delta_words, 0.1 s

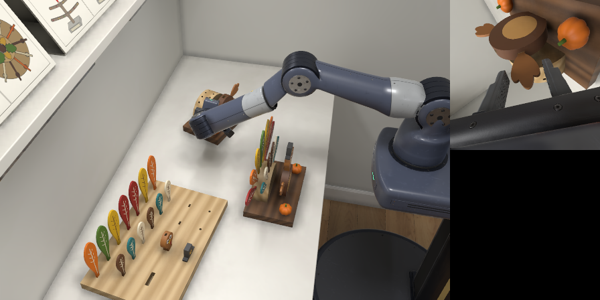R -50 987 1273, 8 43 90, -25 88 -40, 50. Base. Camera 1096, 0 68 74, 100 0 0

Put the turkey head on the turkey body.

R left 12 up 12 near 19 tipaway 0 open 18 B500500500
